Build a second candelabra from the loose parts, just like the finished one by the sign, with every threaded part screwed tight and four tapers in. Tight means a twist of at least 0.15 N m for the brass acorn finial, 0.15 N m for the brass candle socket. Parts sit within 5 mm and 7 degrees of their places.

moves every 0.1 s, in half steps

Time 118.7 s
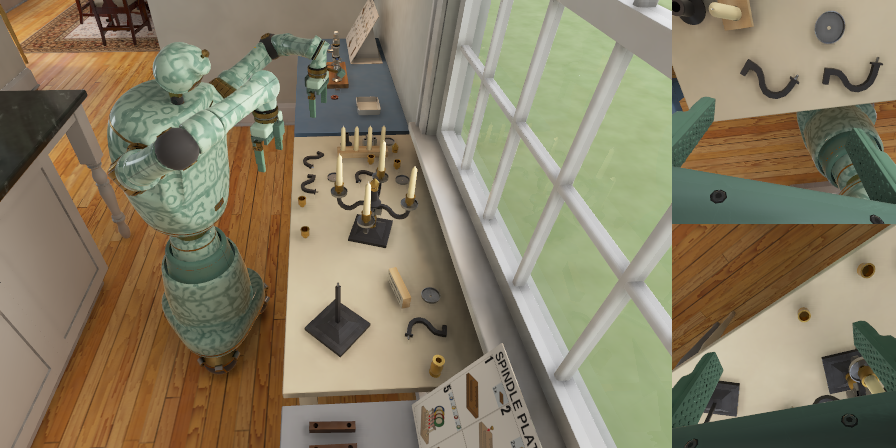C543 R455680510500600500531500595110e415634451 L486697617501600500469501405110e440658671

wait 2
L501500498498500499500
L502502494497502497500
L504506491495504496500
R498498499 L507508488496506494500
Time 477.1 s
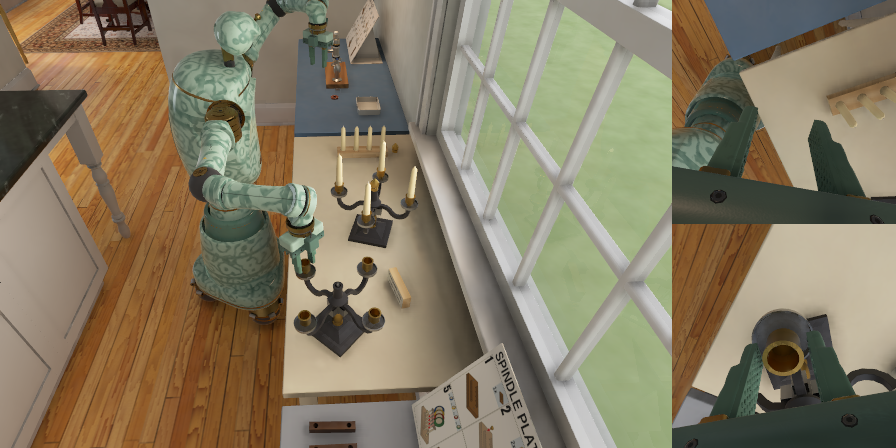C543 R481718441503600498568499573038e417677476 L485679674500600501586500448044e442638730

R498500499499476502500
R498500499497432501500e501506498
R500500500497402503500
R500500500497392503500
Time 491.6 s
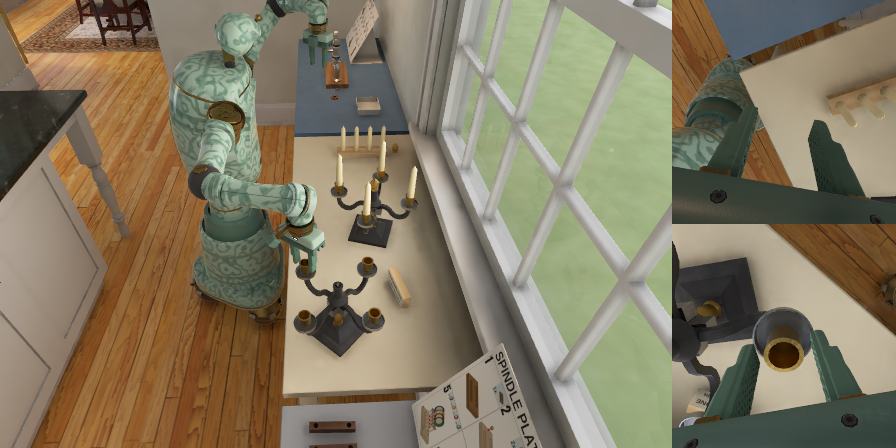C543 R481716441503600498420503560044e417675476 L485679673500600501586500448044e442639730

R497450501
R497444501
R497448501
R499462502
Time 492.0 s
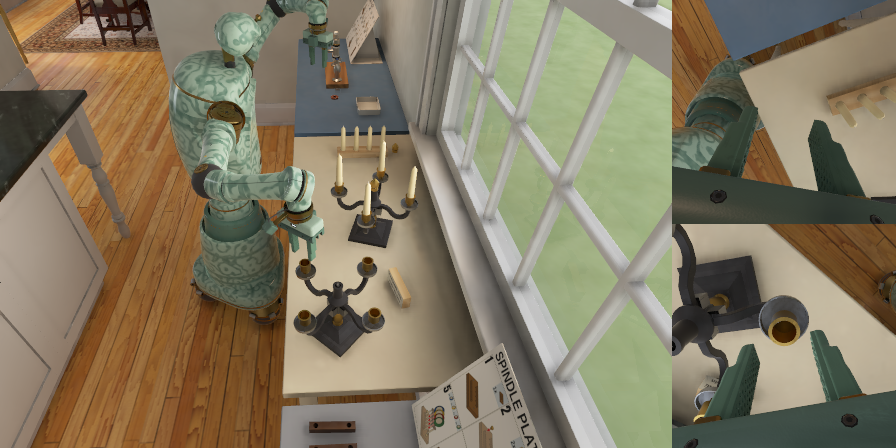C543 R481705441503600498420504560044e420674476 L485679673500600501586500448044e442639730

R500478500
R500490500
hold
hold
hold
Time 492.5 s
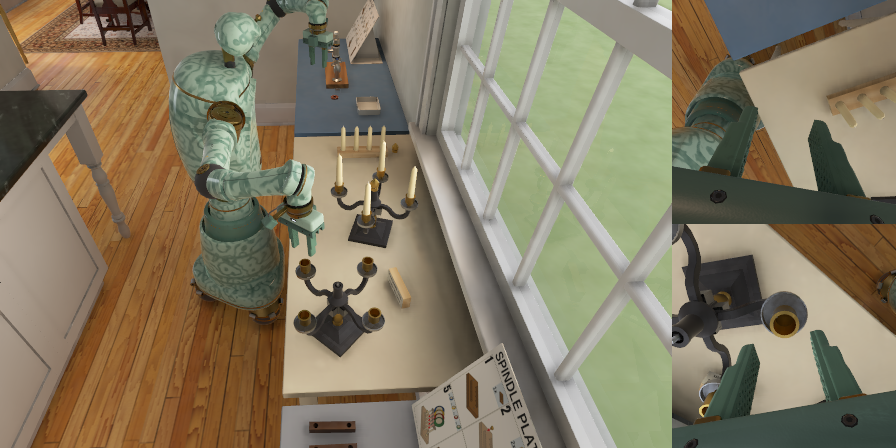C543 R481702441503600498420504560044e422674476 L485679673500600501586500448044e442639730

hold
hold
R500500500
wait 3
R498498499 B500502500
B500510500
B501521499
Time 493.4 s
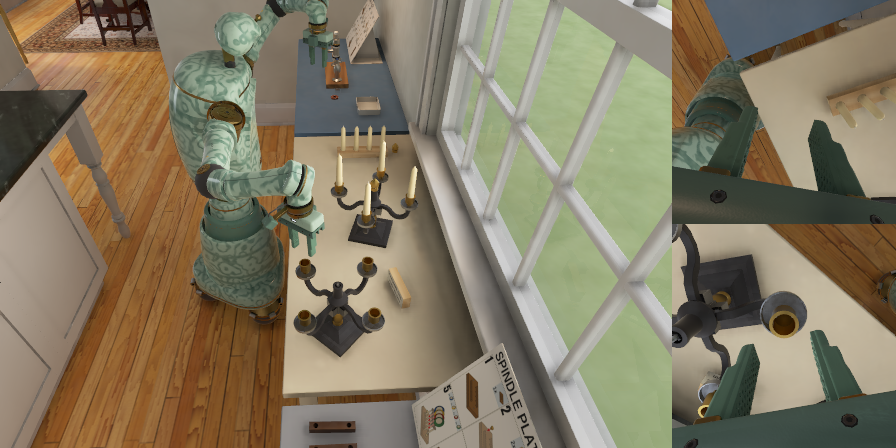C543 R481703442503600499420503560044e422674478 L485678674500600501586500448044e442639732

B501532498
B502542498
B502550498
R499498502 B502557497
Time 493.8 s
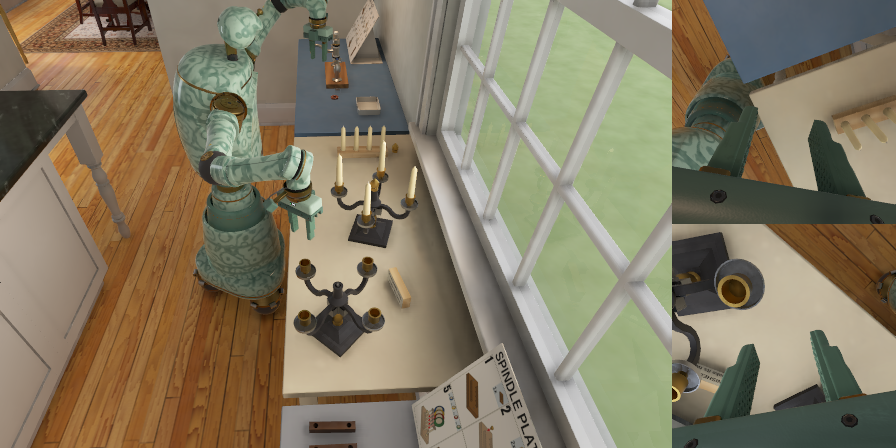C543 R479702459503600498421504561044e420674495 L485678691500600501585500448044e442639748

B502561497
B502563497
B503562497
B503559497
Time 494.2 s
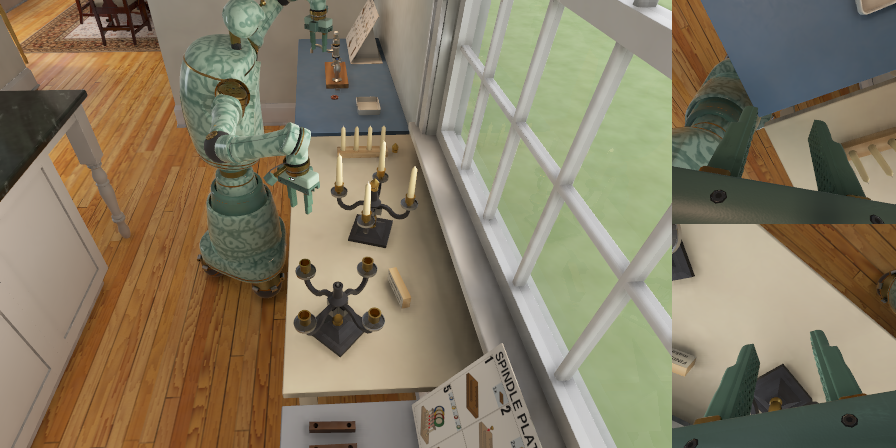C543 R477702485503600498421504561044e418674520 L484678717500600500585500447044e442639774

B502554497
B501546497
B501536498
B501525499
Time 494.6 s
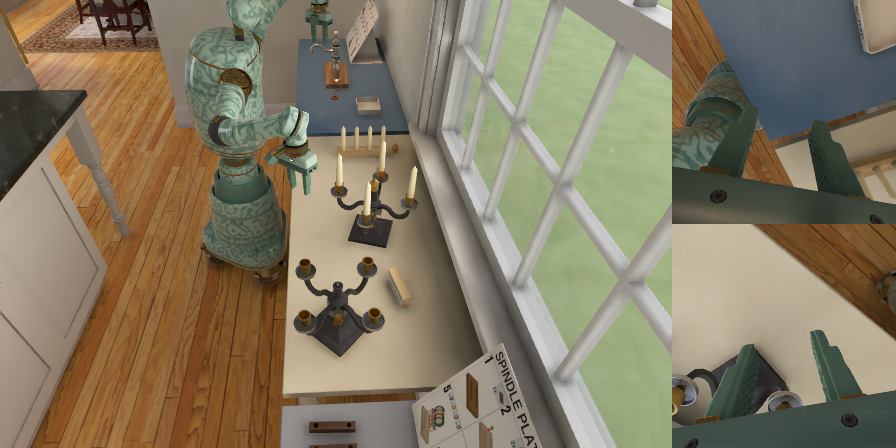C543 R475702504503600498422504562044e417674540 L484679737500600500584500446044e443639794

B501513500
hold
R500502496500500500500
hold
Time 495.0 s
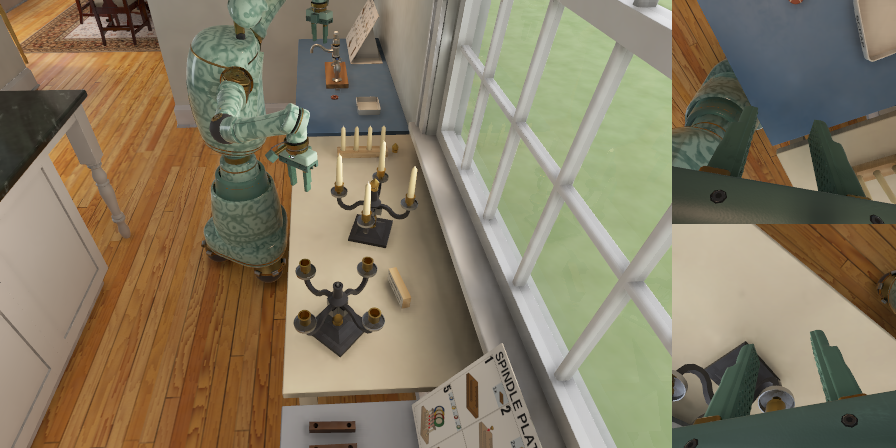C543 R475702507503600498422504562044e417674543 L484678739500600501584500446044e443639797

hold
hold
hold
R499500502
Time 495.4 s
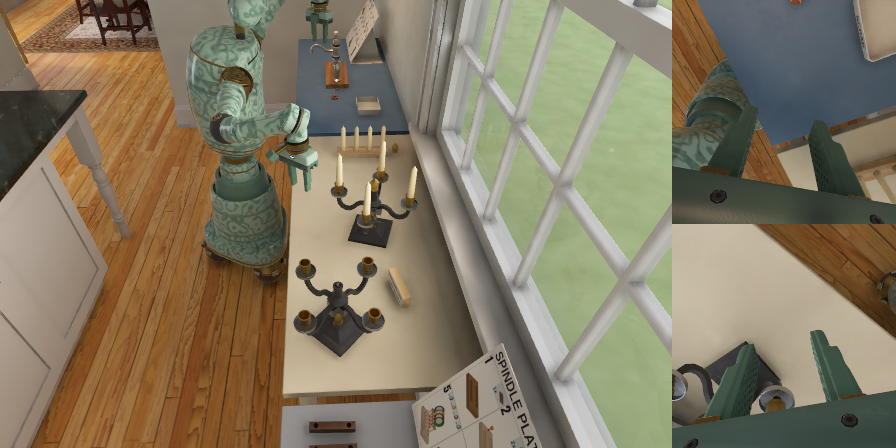C543 R475702507503600498422504562044e417674543 L484679739500600501584500446044e443639797

R501500515
R501498530500498500500
R504498557500492500500e472488500
R507498582500484500492e470484499
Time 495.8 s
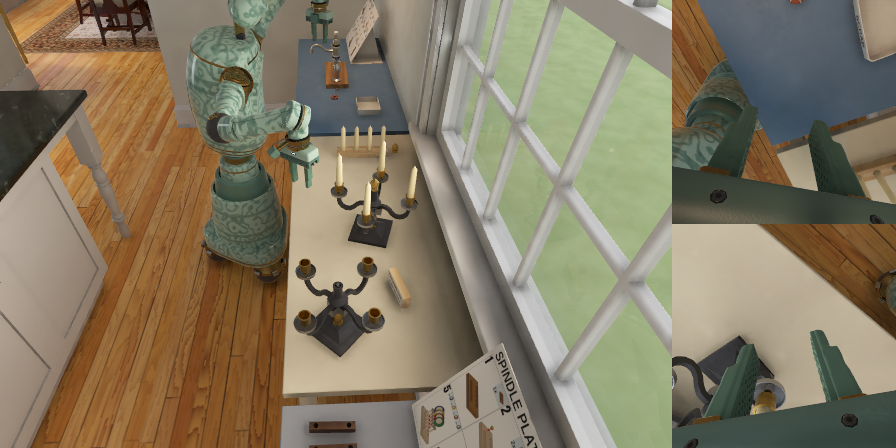C543 R476702513503600497420504560044e413673543 L484679739500600501584500446044e443639797

R510500601500468500500
R512500608502452501500
R513500610501438503500
R517498612501430503500
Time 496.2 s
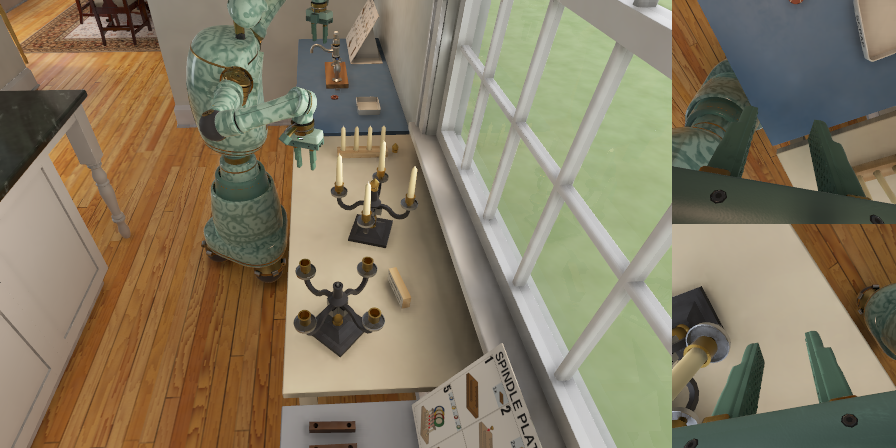C543 R478702535503600497405503531036e410671543 L484679739500600501584500446044e443639797

R519498610501428503500
R522500609501426503500
R526500609499426502500
R532498607501426503500
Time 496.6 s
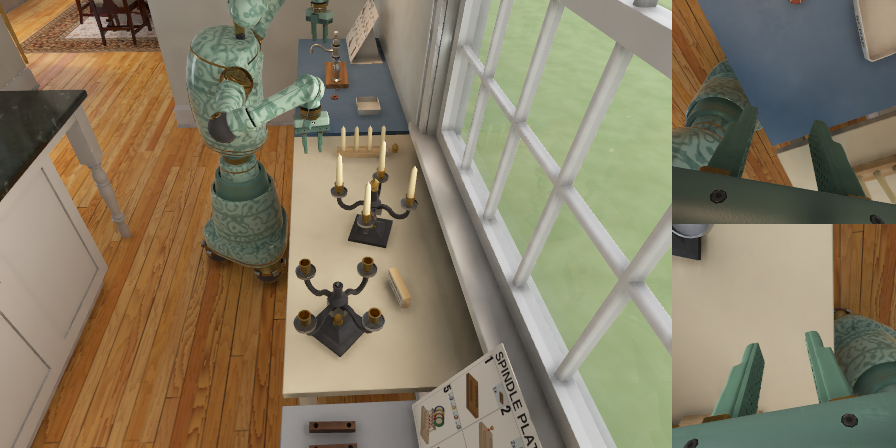C543 R483702558502600497402501479036e417674543 L484679739500600501584500446044e443639797

R539498605501426503500
R544500603501428503500e590522518
R549498600500428500500e587504525
R552496597500428500500e585490531
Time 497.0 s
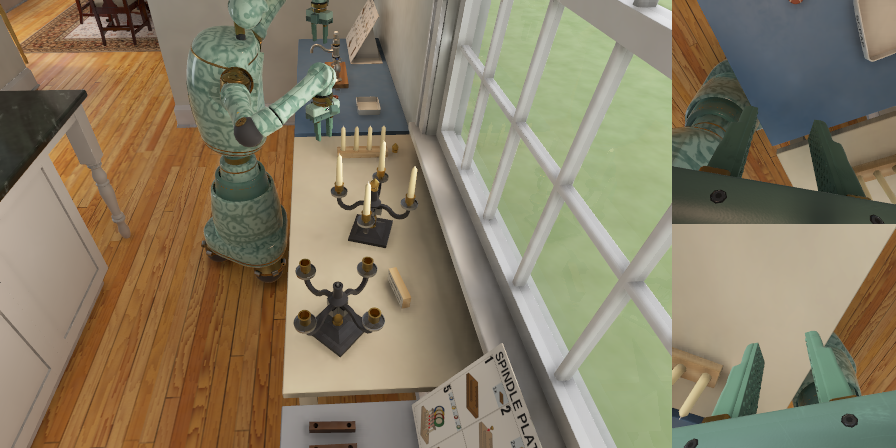C543 R493703580501600498427500432036e436679547 L485679739500600501584500446044e443639797

R556498594499428502500e582480536
R562498590500426500500e583468545
R567500588502428501500e577466549
R573500584502428501500e575470555
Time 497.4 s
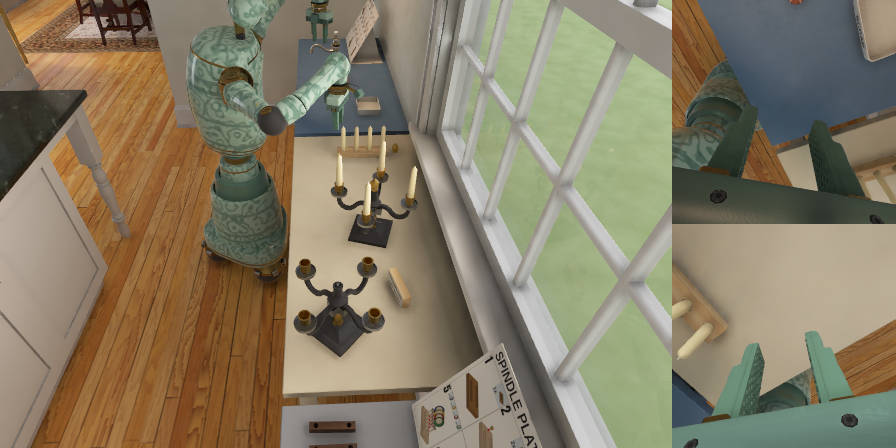C543 R505703599500600498473499404036e454673556 L485679739500600501584500446044e443638797

R576500581502428501500e576474564
R579502578502428501500
R583504575501428498500
R584508571501428498500
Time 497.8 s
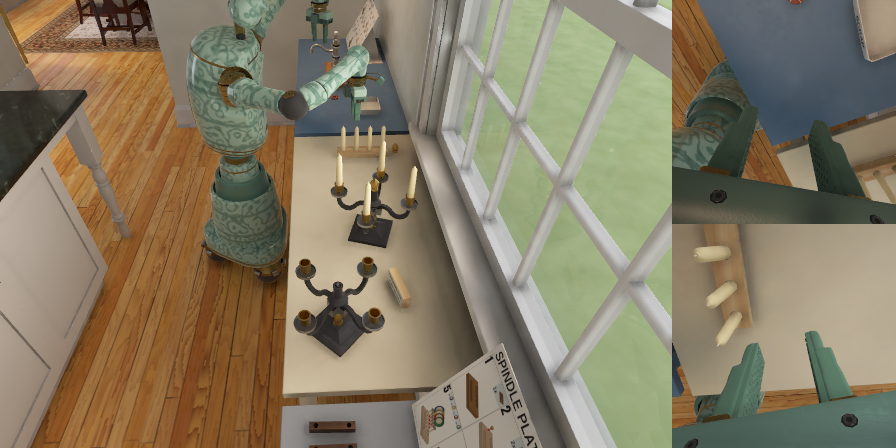C543 R522703615499600499526499403036e470668572 L485679739500600501584500446044e443639797

R585510567503428499500
R589514564503428499500
R586524561501434498500
R581532557501444498500
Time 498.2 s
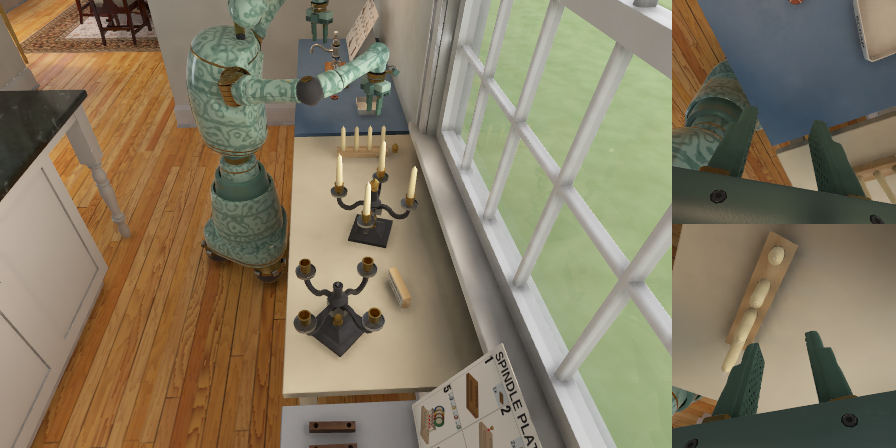C543 R540706629498600499571501429036e482665592 L485679739500600501584500446044e443639797

R566546545501460496500
R548556531501474496500
R528550517
R512536507501498498500
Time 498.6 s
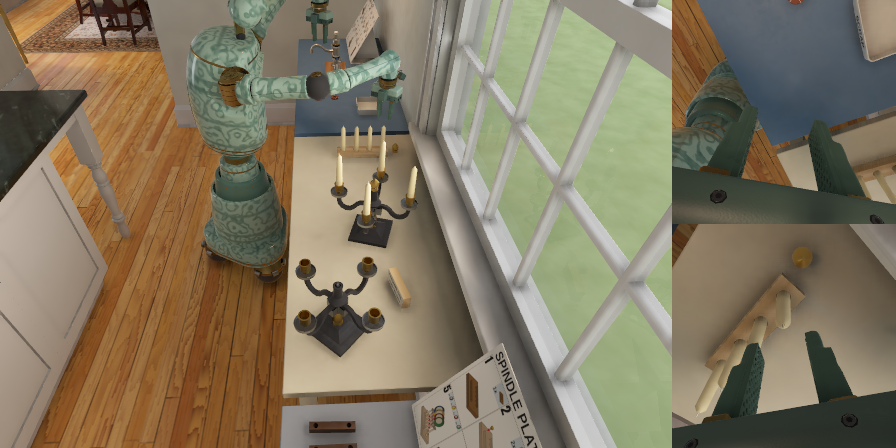C543 R551716637499600500584501446036e487669607 L485679739500600501584500446044e443639797

R504520500501500498500
hold
hold
hold
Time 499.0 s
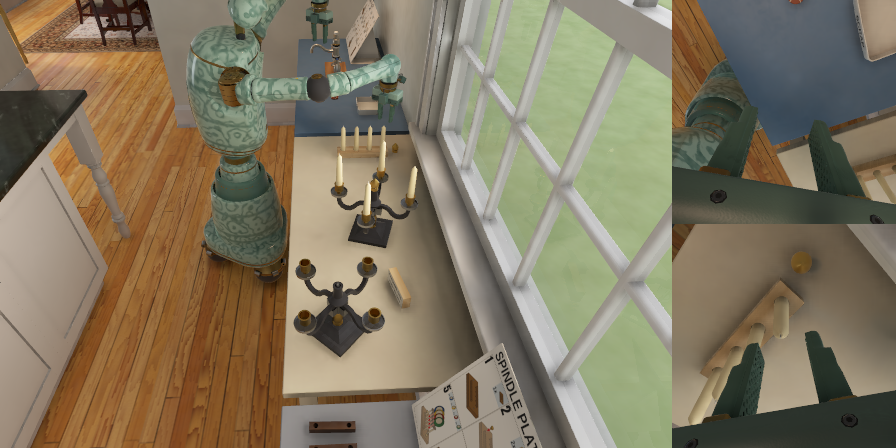C543 R552719637500600500584500446036e487671607 L484679739500600501584500446044e443639797

R498510499
R496520500
R496536500
R497550501
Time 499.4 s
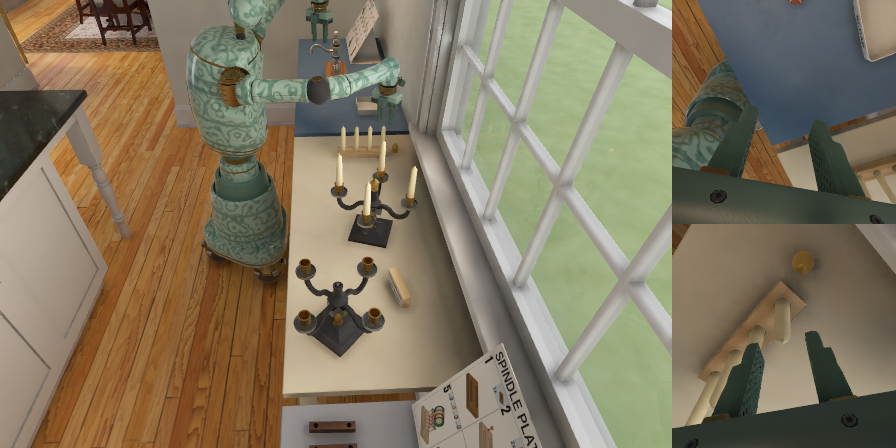C543 R551723637500600500584500446036e487674606 L484679739500600501584500446044e443639797

R497558501
R498560499
R498554499
R498544499
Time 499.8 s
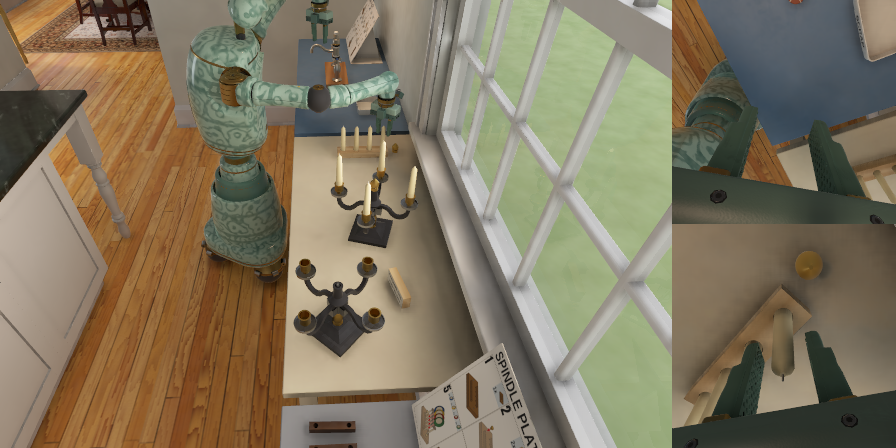C543 R551736637499600500584500446036e487681605 L485679739500600501584500446044e443639797

R500528500
R500516500
R497506501
R498502499
